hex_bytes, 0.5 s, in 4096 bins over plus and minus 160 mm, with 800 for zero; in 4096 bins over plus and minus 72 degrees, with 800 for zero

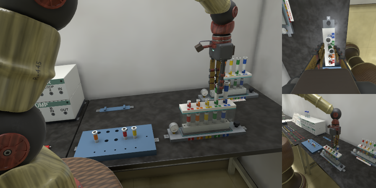R 280 327 705, 1 100 1, 6 1 -100, 35. Base. Camera 1352, -4 43 90, 100 9 0

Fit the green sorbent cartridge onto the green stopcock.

7EB7F95FC800800800BC8800800800
